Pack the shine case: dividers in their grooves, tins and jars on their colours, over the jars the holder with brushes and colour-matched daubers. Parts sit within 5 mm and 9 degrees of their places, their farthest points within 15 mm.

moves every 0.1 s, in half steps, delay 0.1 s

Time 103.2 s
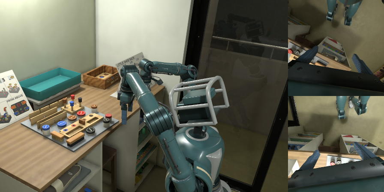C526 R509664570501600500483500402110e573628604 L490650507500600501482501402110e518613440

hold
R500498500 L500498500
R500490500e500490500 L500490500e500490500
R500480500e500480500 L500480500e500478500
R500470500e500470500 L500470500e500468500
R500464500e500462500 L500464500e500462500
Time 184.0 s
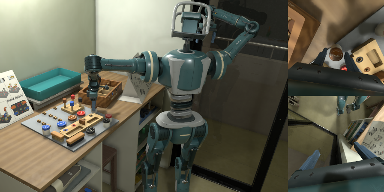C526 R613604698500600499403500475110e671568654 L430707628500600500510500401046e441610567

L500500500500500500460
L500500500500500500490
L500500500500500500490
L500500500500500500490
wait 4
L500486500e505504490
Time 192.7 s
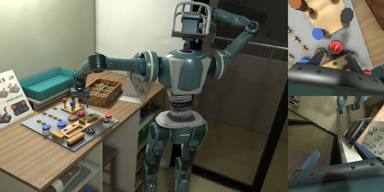C526 R613604698500600499403500475110e671567654 L412701611500600500596499526069e447606558

L501550499
L501550501
L500538500e488516514
L500522500e494512505
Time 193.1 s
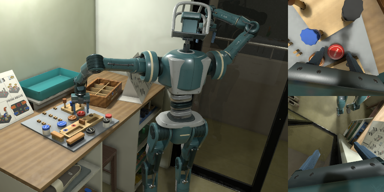C526 R613604698500600499403500475110e671567654 L412710611501600500596499526069e444609562

hold
hold
hold
L500500500500500500460
L500500500500500500460
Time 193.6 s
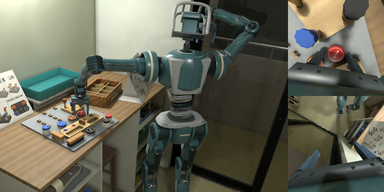C526 R613604698500600499403500475110e671567654 L412711611500600500596500526069e444609562

L500500500500500500460
L500500500500500500460
L501500499500500500490
L501500499500500500490
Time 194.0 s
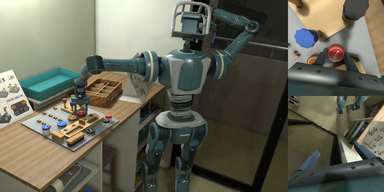C526 R613604698500600499403500475110e671567654 L412711611500600500596500527052e444609562

L500500500500500500490
hold
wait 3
L500488500
L500472503
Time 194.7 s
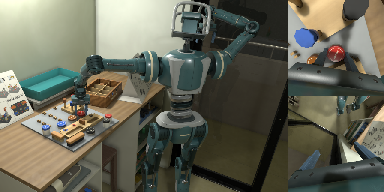C526 R613604698500600499403500475110e671567654 L412711611500600500596500526052e444609562

L505448514
L511430527
L519426550
L526434571e492506510
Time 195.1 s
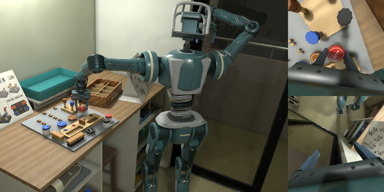C526 R613604698500600499403500475110e671567654 L414699615500600500596500527052e446606559

L531446585e481520523
L534456591
L537464594
L537472597500498500500
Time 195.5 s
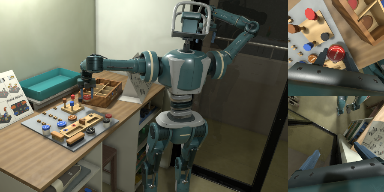C526 R613603698500600499403500475110e671567654 L421688633501600500596499526052e441611567

L538478598
L538482598
L538486598501500501500
L538490601
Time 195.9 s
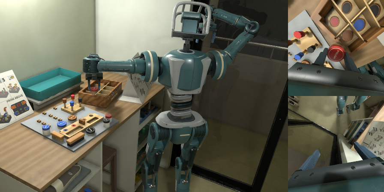C526 R613604698500600499403500475110e671567654 L429683654501600500596500527052e434619582

L538492601
L538496601
L539498600
L541502601
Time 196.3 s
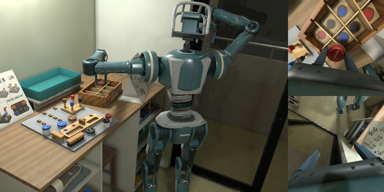C526 R613604698500600499403500475110e671567654 L437682676500600500596500527052e432628603

L539504602e514528604
L538510601e521520603
L537514597
L535518592
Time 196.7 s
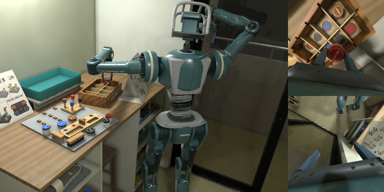C526 R613604698500600499403500475110e671567654 L445684697500600499596500527052e436634626

L532524579
L524526562
L514524539
L506520519
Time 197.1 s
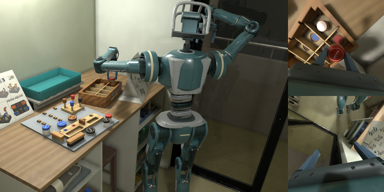C526 R613604698500600499403500475110e671567654 L452688713500600499596500527052e442637639

L503514506
hold
L501500499500498500500
hold
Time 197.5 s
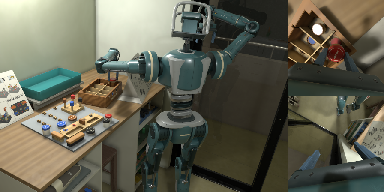C526 R613604698500600499403500475110e671567654 L452691714500600500596500527052e443638639

hold
L497510500
L497524500
L499544501
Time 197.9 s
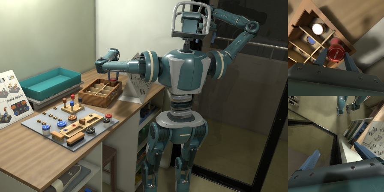C526 R613604698500600499403500475110e671567654 L452692714500600500596500528052e443638639

L500558500
L500560500
L500554500
L500540500
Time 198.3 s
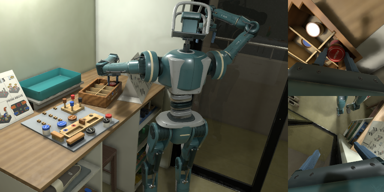C526 R613604698500600499403500475110e671567654 L452704714500600500596500528052e445643640

L500528500
L500520500
L500518500
L500516500
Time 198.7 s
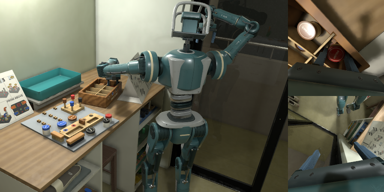C526 R613604698500600499403500475110e671567654 L452710714500600500596500528052e446645640

L500514500
hold
hold
hold
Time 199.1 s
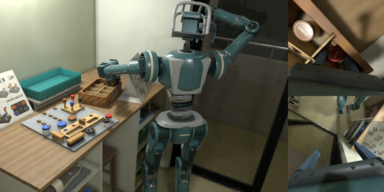C526 R613604698500600499403500475110e671567654 L452712714500600500596500528052e446646640

R490500501500496500500 L500504500500500500510
R479500500500492500500 L500502500500500500507
R459500499500484500500 L500492500
R443500497500478500500 L500478500
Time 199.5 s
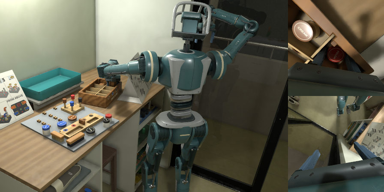C526 R608604698500600499405500469110e668566655 L452712714500600500596500528059e446645640

R432500494500472500500 L500456500
R428500490500470500500e460488536 L500436500
R437500487500474500500e466496537 L500422500
R450500489500480500500e473500530 L500418500
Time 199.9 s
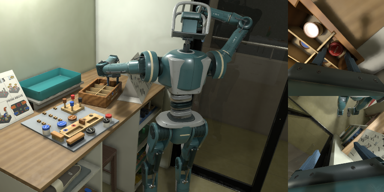C526 R594604696501600499413500451110e659562662 L452699714500600500596500528059e444641639

R466500493501486501500e483502523 L500426500
R479500495500490503500e492504518 L500440500
R492500497e497504508 L500460500
Re500502503 L499476501
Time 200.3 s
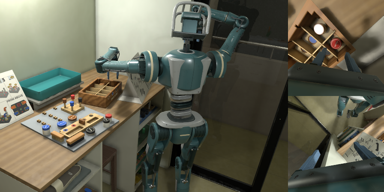C526 R589604694500600499417499444110e657563665 L452686714500600500596500528059e443636640

L500488500
hold
hold
hold
B500499504
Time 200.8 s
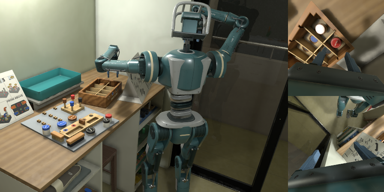C526 R589604694500600499417499444110e657563665 L452685714500600500596500528059e443635640

B501496517
B502492534
B503488550
B504486561
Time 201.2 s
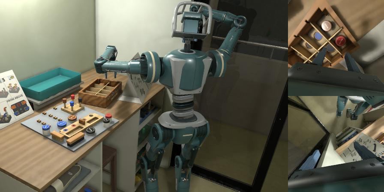C526 R583604697500600499422499437110e654563675 L445685705500600500593500536059e443636630

B505485566
B505485564
B504487556
B503490543
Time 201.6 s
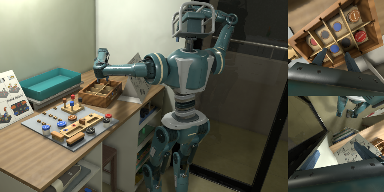C526 R571604702500600499435499424110e645563693 L434685684500600500585500553059e445636610

L500500500 B502494525
hold
hold
hold
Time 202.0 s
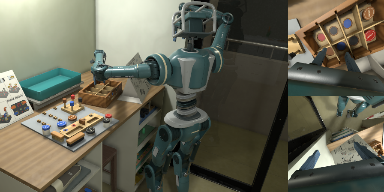C526 R568604703500600499439499421110e642563697 L432685679501600500582499557059e447636605

hold
hold
L502490493500500500497
L505480482500502500500
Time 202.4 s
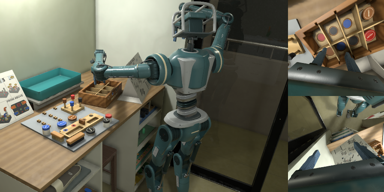C526 R568604703500600499439499421110e642563697 L432684679500600500582500557056e446635605

L511476455500504500500
L517480430500506500500
L521488410500508500500
L526496401499510499500
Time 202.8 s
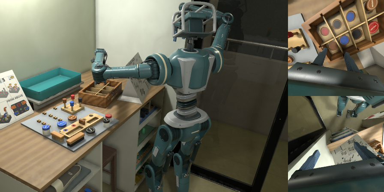C526 R568604703500600499439499421110e642563697 L435680665500600500585500553056e445633591

L528502397499512499500
L528506397499512499500
L526508395499510499500
L526510395500510497500
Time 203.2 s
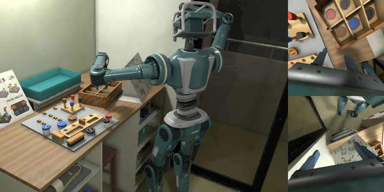C526 R568604703500600499439499421110e642563697 L441681643500600500589500546056e447629568

L528514397500510497500
L526516398500510500500
L526518398500510500500
L526520398499510499500
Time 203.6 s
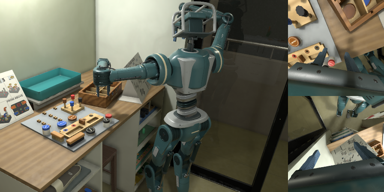C526 R568604703500600499439499421110e642563697 L446684621500600501592500539056e457618547

L527522399499510499500e564448428
L526524401499510499500e570450431
L526528404500510500500e571452444
L524532408500510500500e566454456
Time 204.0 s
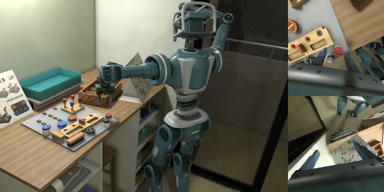C526 R568604703500600499439499421110e642563697 L452690600500600500595500532056e472607533

L521534422500508500500e552464471
L514534441500506500500e533476483
L509530465e516490491
L505522482
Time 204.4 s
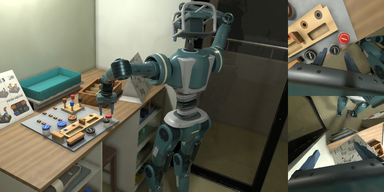C526 R568604703500600499439499421110e642563697 L455697587500600501596500528056e480601528

L502512493499500499500
hold
hold
hold
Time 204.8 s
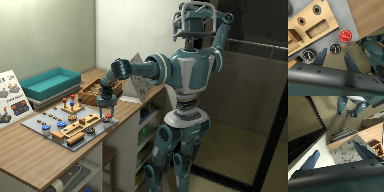C526 R568604703500600499439499421110e642563697 L455698586501600500596499528056e479601529

L499510499
L497522497
L499534499
L499538499
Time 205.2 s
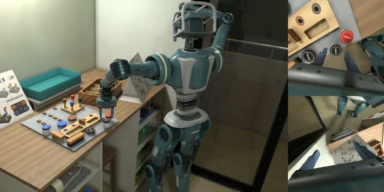C526 R568604703500600499439499421110e642563697 L455703586501600500596499528056e477603530

L500532500
L500522500
L501512499
hold
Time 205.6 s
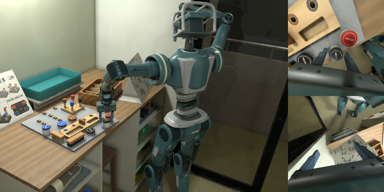C526 R568604703500600499439499421110e642563697 L455708585501600500596500528056e474604532

hold
L500500500500500500460
L499500501500500500460
L499500501500500500460
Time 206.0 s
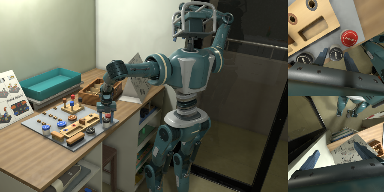C526 R568604703500600499439499421110e642563697 L455708586501600500596500528043e474604532

L500500500500500500460
L500500500500500500490
L500500500500500500490
L500500500500500500490
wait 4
L500486500
L500468500
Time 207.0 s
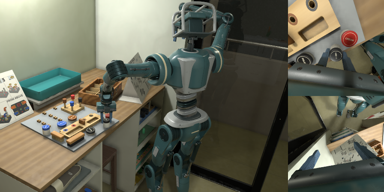C526 R568604703500600499439499421110e642563697 L455708586501600500596499528039e475604531

L498444504
L494428514
L484434545e497508500
L474448575e459534521
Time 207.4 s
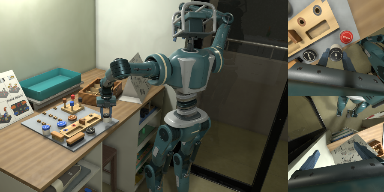C526 R568604703500600499439499421110e642563697 L454695588500600500596500528039e478602529

L466462596500502500500e433550539
L461468603
L461474606
L462478607
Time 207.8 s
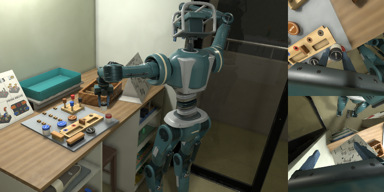C526 R568604703500600499439499421110e642563697 L447687608501600500596499527039e463613540

L461482609
L460482607500502503500
L461484609
L461488609
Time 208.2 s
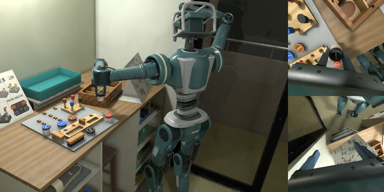C526 R568604703500600499439499421110e642563697 L439683631501600500597499526039e450626560

L461490609
L461490609501502501500e476528614
L461494609e485518614
L461496609
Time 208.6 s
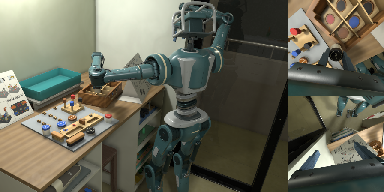C526 R568604703500600499439499421110e642563697 L431680654501600500597499525039e445633584

L461502609
L461506606501502501500
L466512593
L471518575
